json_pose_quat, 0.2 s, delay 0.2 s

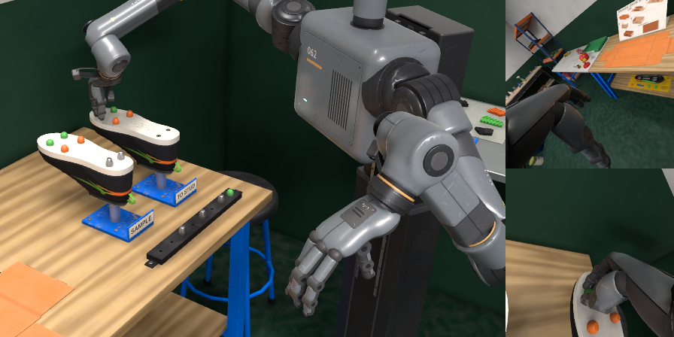R 456 -568 196, 1 1 -100, -7 -100 -1, 9, tips 17 33 124, 24 56 125, 6 60 124, -13 40 61. L 414 473 382, 0 0 -100, -100 0 0, 96, tips 17 13 122, 29 -106 123, 6 -107 125, -18 -107 121. Base. Camera 880 1077 978, -42 -77 -49, -89 45 5
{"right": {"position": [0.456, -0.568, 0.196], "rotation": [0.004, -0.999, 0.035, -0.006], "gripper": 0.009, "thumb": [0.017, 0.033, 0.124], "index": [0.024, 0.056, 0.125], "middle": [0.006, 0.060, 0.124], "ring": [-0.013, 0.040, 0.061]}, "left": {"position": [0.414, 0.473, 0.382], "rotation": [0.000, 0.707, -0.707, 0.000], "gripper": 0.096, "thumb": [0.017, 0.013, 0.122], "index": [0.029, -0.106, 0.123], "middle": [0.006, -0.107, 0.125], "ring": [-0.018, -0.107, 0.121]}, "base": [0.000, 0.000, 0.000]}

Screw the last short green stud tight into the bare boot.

{"right": {"position": [0.453, -0.571, 0.195], "rotation": [0.001, -0.868, 0.496, -0.004], "gripper": 0.000, "thumb": [0.018, 0.046, 0.120], "index": [0.023, 0.050, 0.123], "middle": [0.006, 0.055, 0.122], "ring": [-0.013, 0.041, 0.058]}, "left": {"position": [0.413, 0.472, 0.382]}}
